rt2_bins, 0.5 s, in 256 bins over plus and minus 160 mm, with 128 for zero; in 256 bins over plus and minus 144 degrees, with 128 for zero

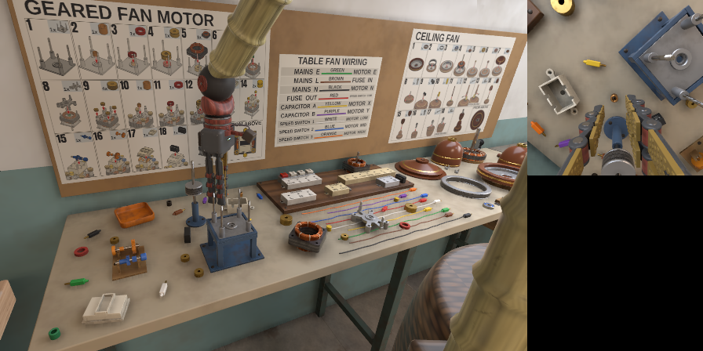R 499 474 104, -1 0 -100, -97 26 1, 30. Camera -174 368 459, 91 -1 -41, 1 -100 4

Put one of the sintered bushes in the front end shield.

0 128 128 112 128 128 128 198
